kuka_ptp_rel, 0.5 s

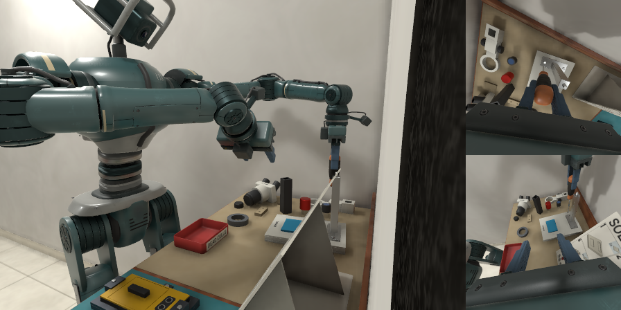R joints 83 25 -87 91 -56 51 -53, 439 89 294, -19 79 -59, 97 24 1, 54. L joints 100 57 -107 78 97 -83 41, 518 395 227, -1 0 -100, 36 -93 0, 29. Torso joints 493. Base. Camera 793 -459 418, -61 77 -18, 79 62 -2

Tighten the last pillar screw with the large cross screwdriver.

R: PTP_REL {A1 -0.09, A2 -0.04, A3 0.05, A4 -0.23, A5 0.09, A6 0.12, A7 -0.19}
L: PTP_REL {A1 -0.81, A2 -1.25, A3 0.13, A4 -2.41, A5 0.20, A6 0.37, A7 -0.98}
L: GRIP(1.4)
